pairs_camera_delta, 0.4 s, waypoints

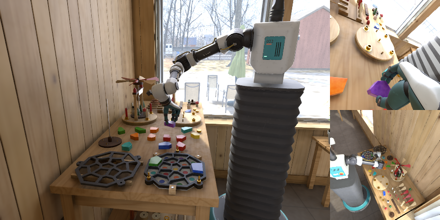R 33 65 1189, 0 96 29, 69 -21 70, 37, tips 15 19 124, 24 70 125, 7 71 125, -10 43 56, -22 42 51. Base. Camera 489, 0 -96 -29

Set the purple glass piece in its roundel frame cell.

position x=+7 y=+14 z=-49 rotation rx=-0.3 ry=+26.4 rz=+7.7 grip=-15 thumb thumb_x=+0 thumb_y=+14 thumb_z=-2 index index_x=-1 index_y=-6 index_z=-1 middle middle_x=+0 middle_y=-7 middle_z=-2 ring ring_x=+0 ring_y=-1 ring_z=+1 little little_x=+1 little_y=-1 little_z=+0 | base forward=+0 left=+0 turn_left=+0.0
